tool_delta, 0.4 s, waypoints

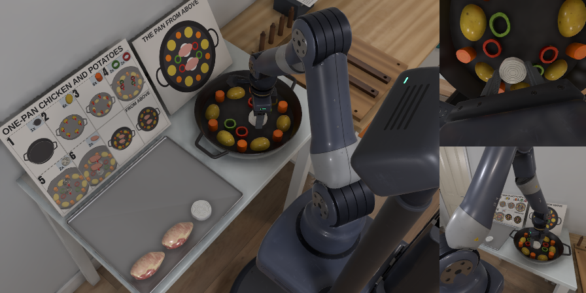R 126 1164 895, -1 100 0, -6 0 100, 55. Base. Camera 2072, 1 83 56, 100 -1 0

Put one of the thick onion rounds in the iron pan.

R500500527500500499515 B500500500
